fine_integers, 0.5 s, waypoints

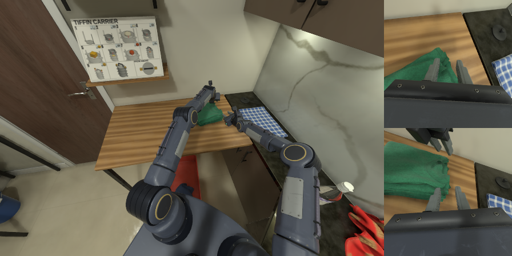R 751 147 98, 67 61 -41, 74 -59 32, 30. L 848 282 107, 67 2 -74, 25 -95 20, 35. Base. Head 29 49. Camera 44 38 719, 58 32 -75, 48 -88 0
75139,14681,9760,-21175,-12937,-15673,3027,84797,28220,10695,28002,4709,10863,3503,0,0,0,5001,8499

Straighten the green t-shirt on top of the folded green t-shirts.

75145,14688,9745,-21151,-12968,-15686,3027,84485,27798,10014,29693,1919,11120,3206,2,-14,-5,5024,8498
